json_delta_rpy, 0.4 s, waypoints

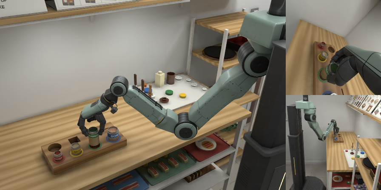R 363 579 122, 0 0 -100, 44 90 0, 40, tips 19 25 149, 31 83 150, 8 84 149, -13 51 67. Base. Camera -670 796 928, 79 -35 -51, -40 -92 2

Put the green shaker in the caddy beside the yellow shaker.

{"arm": {"position": {"x": -0.2, "y": 0.0, "z": -5.0}, "rotation": {"roll": 0.1, "pitch": 0.0, "yaw": 0.0}, "grip": 0.22, "thumb": {"thumb_x": 3.0, "thumb_y": 21.0, "thumb_z": -4.0}, "index": {"index_x": -1.5, "index_y": -11.4, "index_z": -2.7}, "middle": {"middle_x": -0.4, "middle_y": -9.4, "middle_z": -2.9}, "ring": {"ring_x": 0.0, "ring_y": -0.8, "ring_z": 0.6}}}
